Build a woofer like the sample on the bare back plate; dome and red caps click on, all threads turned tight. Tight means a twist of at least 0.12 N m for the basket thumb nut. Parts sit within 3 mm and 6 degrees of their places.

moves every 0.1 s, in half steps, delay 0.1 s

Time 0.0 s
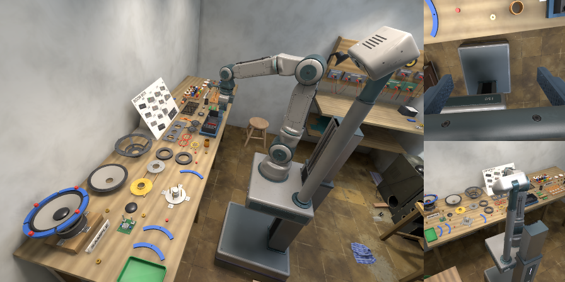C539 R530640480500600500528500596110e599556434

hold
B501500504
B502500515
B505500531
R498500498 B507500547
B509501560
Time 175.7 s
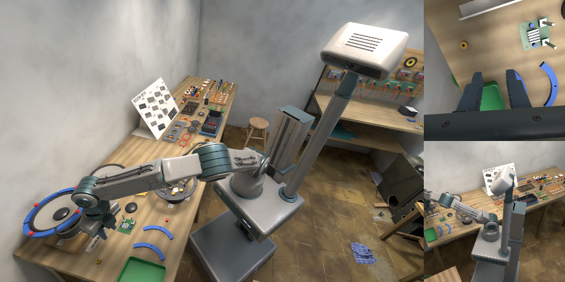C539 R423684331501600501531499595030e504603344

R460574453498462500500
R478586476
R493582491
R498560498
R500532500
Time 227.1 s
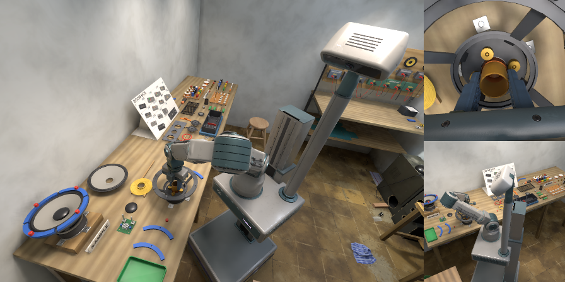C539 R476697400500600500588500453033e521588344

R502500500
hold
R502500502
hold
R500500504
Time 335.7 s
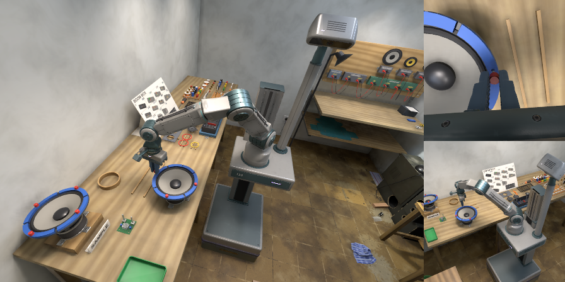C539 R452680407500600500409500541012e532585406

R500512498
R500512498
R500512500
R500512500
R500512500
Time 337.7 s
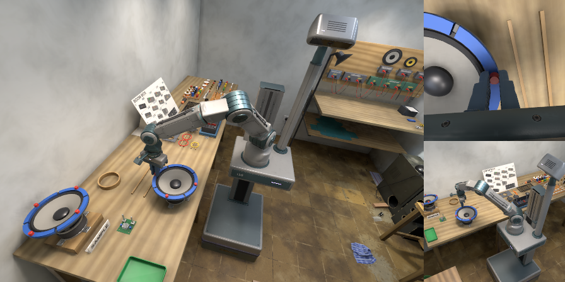C539 R452683406500600500409500541012e531587406

hold
hold
hold
R500498500500500500510
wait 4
R500496500
R500492502
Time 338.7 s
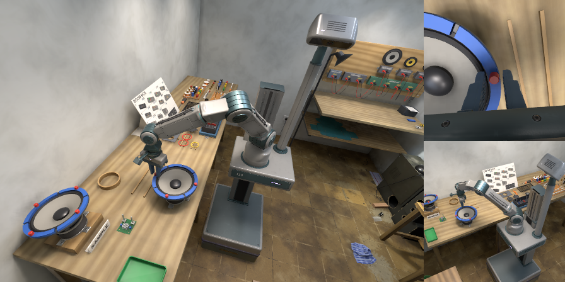C539 R452683406500600500409500541022e531586406

R503478516
R507466537502502500500
R514472569500504500500e512474523
R520488594500506500506
R521504610500506500500
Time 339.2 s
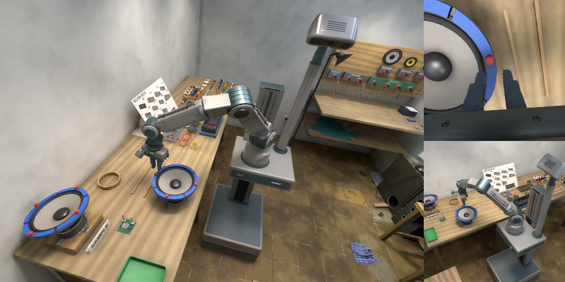C539 R454678416500600500409500542022e534581411

R521508614500506500500
R523510614500506500500
R523510612502506500500
R523510612502506500500e489490539
R523512612500506500500e485494539
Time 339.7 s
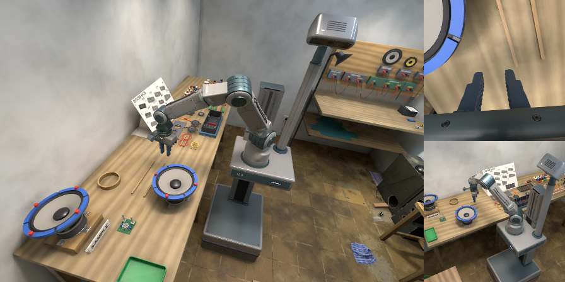C539 R460680444500600500412500547028e532577422

R523512612500506500500
R523512612500506500500
R523510612500506500500
R523512612500506500500
R521512612502506500500e474508546
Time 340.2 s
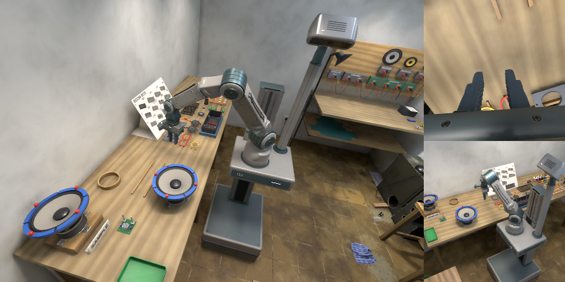C539 R466683473500600499414500551028e527576435

R523512612502506500500e470512546
R523510612500506500500
R523510614500508500500
R523512614
R521512610502506500500
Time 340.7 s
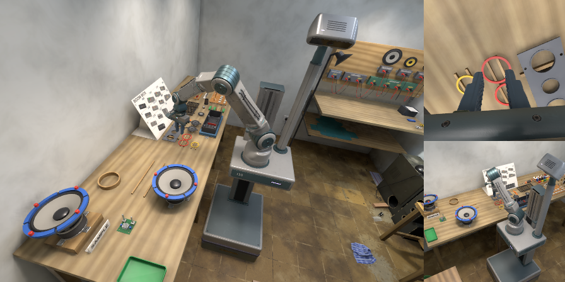C539 R471686501500600500417500556028e520579449

R523512612500506500500e473524562
R523512612500506500500
R523512612500506500500
R523510612502506500500
R523512612502506500500
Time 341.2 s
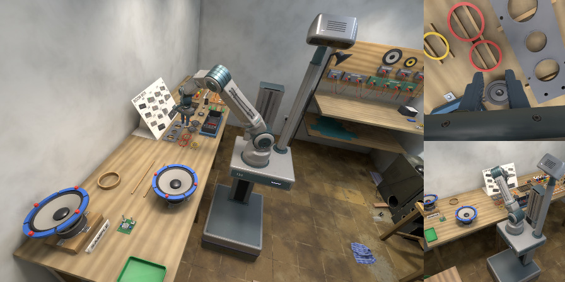C539 R477689529500600500420500560028e514585466

R523512612500506500500e482538575
R523512612500506500500e484542577
R523512612500506500500e490544579
R523512612500506500500e497546582
R523512612502508500500e501550582
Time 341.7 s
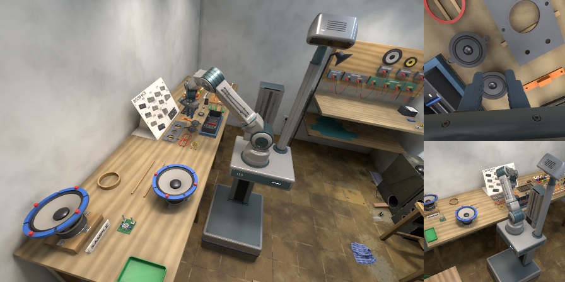C539 R483692557500600500423500564028e511596486

R523512612502506502500e505552585
R521512610500506502500
R521510608500506502500
R520512602500506500500
R519508586502504500500
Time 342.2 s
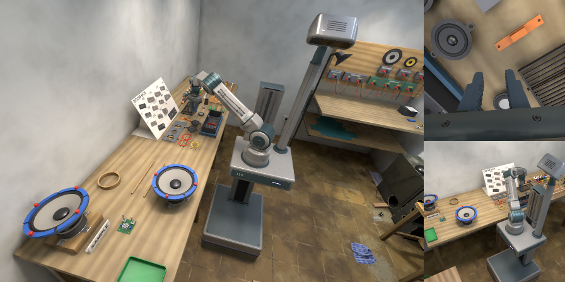C539 R488694585500600500427500568028e514610508

R515508565502504500500
R507502535
hold
hold
hold
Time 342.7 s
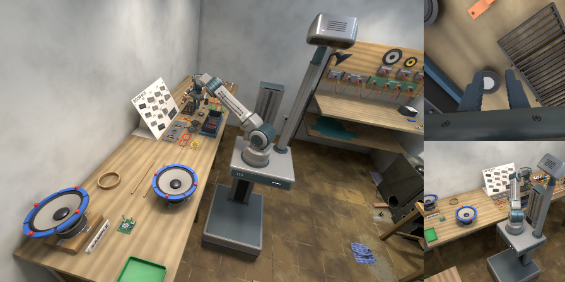C539 R491696597500600500429500570028e517616515

R500500500
B498500500
B493500500
B484500500
B474500500
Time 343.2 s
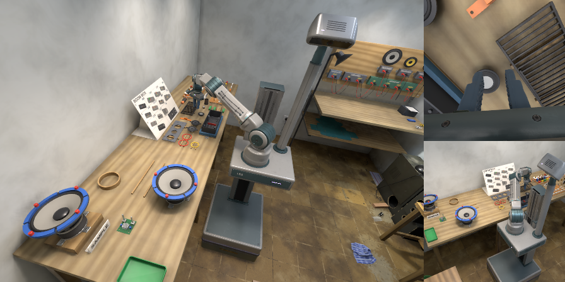C539 R491696599500600501428500570028e518616518

B465500500
B458500500
B450500500
B444500500
B438500500
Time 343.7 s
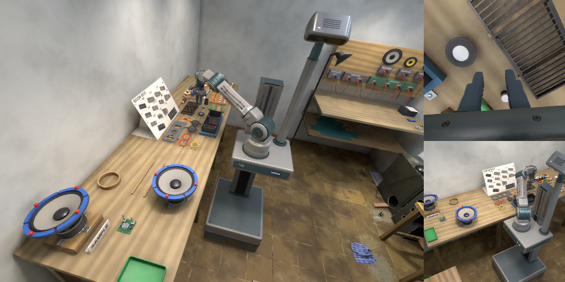C539 R496696620500600501428500570028e523616539

B433500500
B429500501
B426500501
B424500501
B423500500
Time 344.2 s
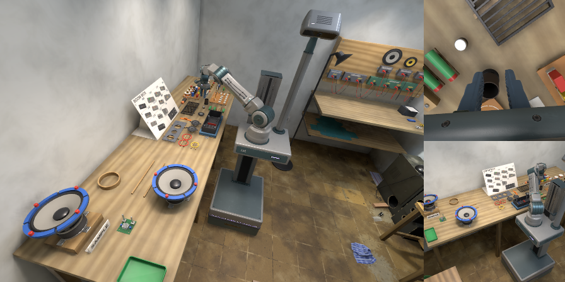C539 R504696655500600500428500570028e531616574

B424500500
B426500500
B429500501
B432500501
B436500501
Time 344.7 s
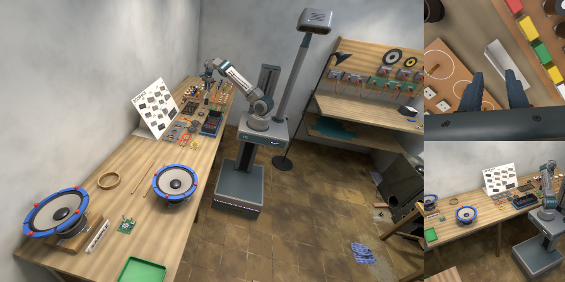C539 R513696691500600500428500570028e540616610

B442500500
B449500500
B456500500
B464500500
B472500500
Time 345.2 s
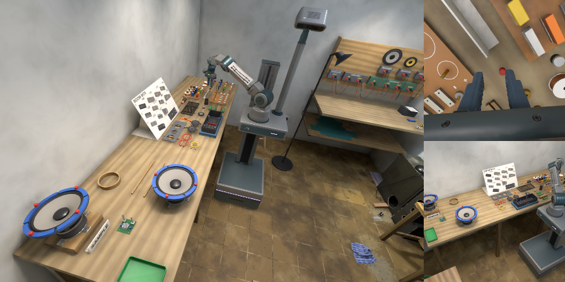C539 R518696715500600500428500570028e545616634

B481500500
B490500500
hold
hold
hold
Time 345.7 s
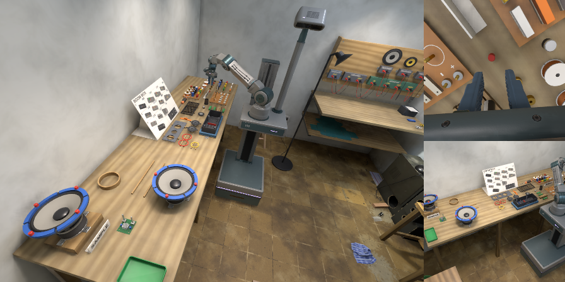C539 R519696720500600500428500570028e546616639

hold
hold
R500500500500498500500
R500504498500490500500
R500508498500480500500
R500510496500472500500
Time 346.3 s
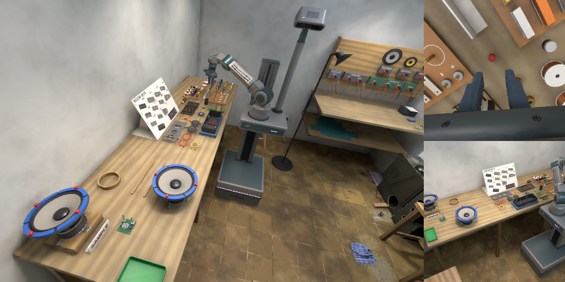C539 R519696720500600500425500566028e547616639

R502512496500468500500
R502512496500466500500
R500514496500468500500
R500522498500478500500
R500532496500488500500
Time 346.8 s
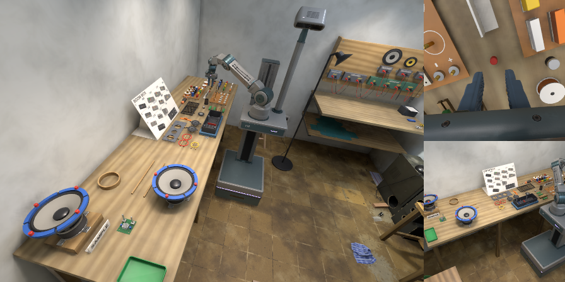C539 R520699719500600500410500544028e547616639

R502524498
hold
hold
R500500500
hold
R500514500
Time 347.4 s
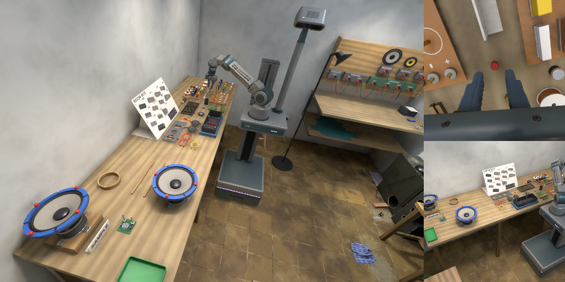C539 R520703719500600500409500541028e547617640

R500536500
R500552500
R500550500
R500534500
R500516500
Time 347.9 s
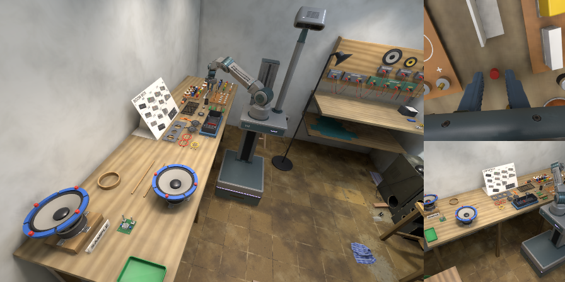C539 R520713719500600500409500541028e546622641

hold
hold
R500500500498500500472
R500500500
hold
